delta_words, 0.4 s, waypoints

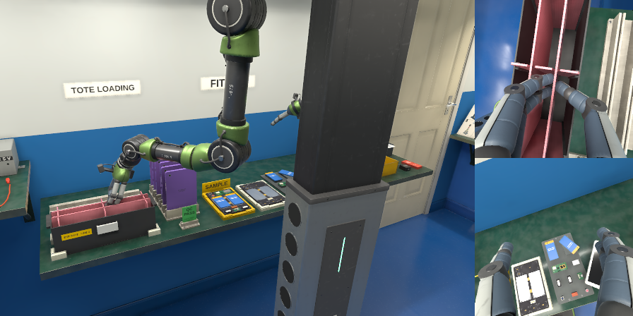R 253 424 1519, -20 76 62, 97 6 25, 126, tips 0 -75 146, 12 74 147, -12 74 147. L -427 601 1042, -31 90 -31, -52 11 85, 0, tips 0 10 145, 12 -7 146, -12 -7 147. Base. Camera 1542, 1 37 93, 100 -3 0

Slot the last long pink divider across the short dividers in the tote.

R left 1 L down 2 tipaway 0 open 5t500501499i500497500m500496499 B500500500
